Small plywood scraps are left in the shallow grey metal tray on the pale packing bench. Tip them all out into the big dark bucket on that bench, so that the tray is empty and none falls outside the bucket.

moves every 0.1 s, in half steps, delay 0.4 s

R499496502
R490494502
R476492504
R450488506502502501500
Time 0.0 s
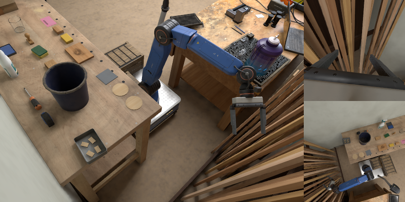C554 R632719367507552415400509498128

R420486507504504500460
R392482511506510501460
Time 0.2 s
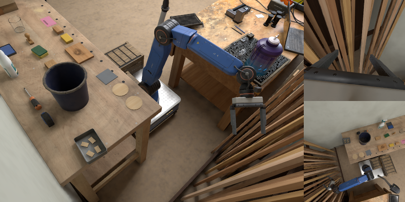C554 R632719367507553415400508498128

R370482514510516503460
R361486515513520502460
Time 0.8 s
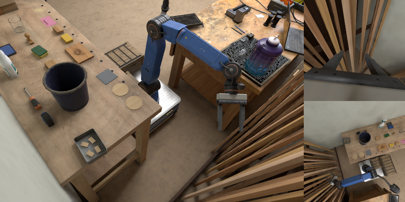C554 R605717369499557418400507506088

R357492518506524501500
R359494519503524504500
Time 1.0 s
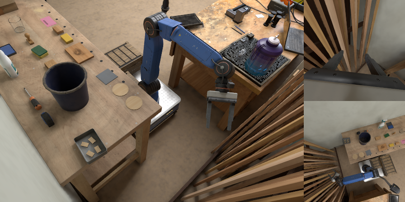C554 R590716370493561421401507514084

R359494519501524503500
R357496518501524503500
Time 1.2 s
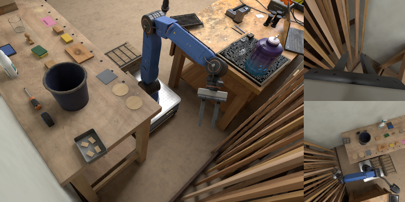C554 R575715372487564425403506522048

R357498518501524503500
R360500517500524504500
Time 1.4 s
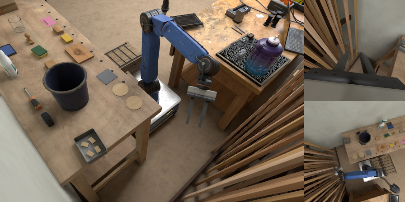C554 R560715374481566427405506530041

R360502517500524504500
R358506516501524503500
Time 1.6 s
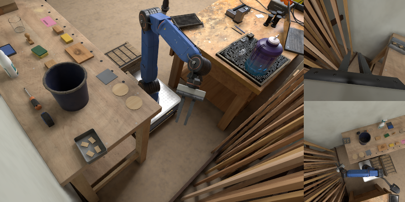C554 R545715376475566429408505538030

R358508516501524503500
R361510515501522503500
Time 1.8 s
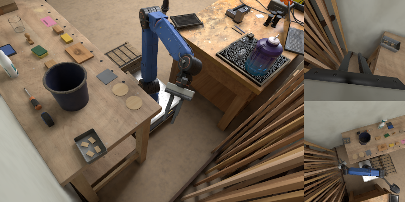C554 R530715377469566432411505545030

R362512512501522503500
R362516512503524504500
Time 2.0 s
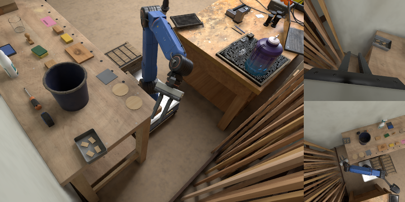C554 R516716379463566435415504552030

R361522509503524504500
R362526507501524503500
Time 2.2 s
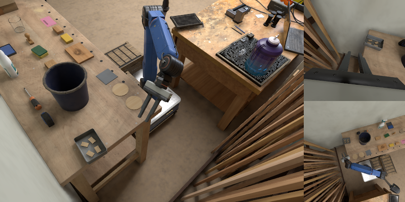C554 R501718380457566438419503559030

R363528506500522504500
R372532501500518504500
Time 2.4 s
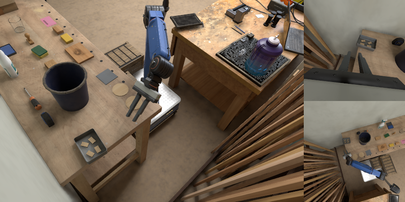C554 R487719381453566442424503565030

R386532497501514503500
R408528497501510503500
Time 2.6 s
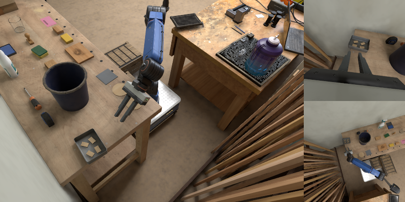C554 R472722382448566447430502571030

R431524495501506503500
R457514497
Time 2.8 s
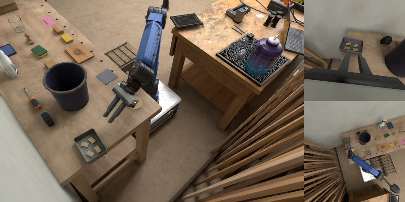C554 R458726382443566451435501576030

R479506498
R490498502
